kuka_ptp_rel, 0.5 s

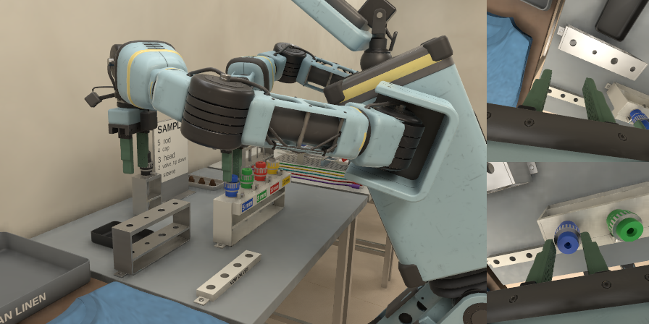R joints 136 1 -103 91 -70 78 -85, 432 69 175, 0 0 -100, -16 -99 0, 36. L joints 131 47 -91 86 99 -100 40, 556 307 246, 0 0 -100, 1 -100 0, 44. Torso joints 405. Base. Camera 42 1107 501, 32 -91 -26, -94 -33 2

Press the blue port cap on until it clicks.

R: PTP_REL {A1 0.98, A2 0.18, A3 1.11, A4 -0.40, A5 1.02, A6 1.32, A7 -0.38}
